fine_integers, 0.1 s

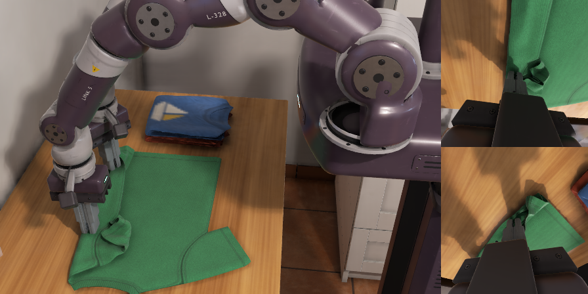R 523 -39 825, -5 -5 -100, -63 -77 7, 4. L 515 147 823, -5 0 -100, -100 1 5, 5. Base. Camera 196 883 1555, 9 -80 -59, -99 -11 0
52306,-3918,82469,29016,-10315,-414,417,51464,14668,82262,21839,-22096,-579,488,0,0,0

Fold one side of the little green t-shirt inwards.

52312,-3993,81569,29132,-10073,-299,708,51483,14586,81754,21810,-22074,-628,744,-7,-1,3
